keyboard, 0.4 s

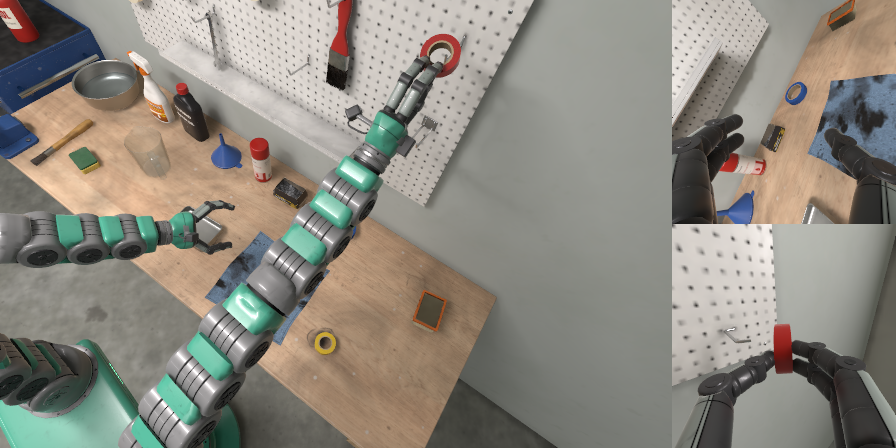R 181 360 509, 50 -60 62, -36 -80 -48, 14, tips 0 -16 145, 12 15 146, -12 15 147. L -222 857 493, 80 43 41, -3 72 -70, 89, tips 0 54 145, 12 -53 147, -12 -53 147. Camera 1105, 7 85 51, 100 -8 0

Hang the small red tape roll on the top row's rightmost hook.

R> d2 w2 x14
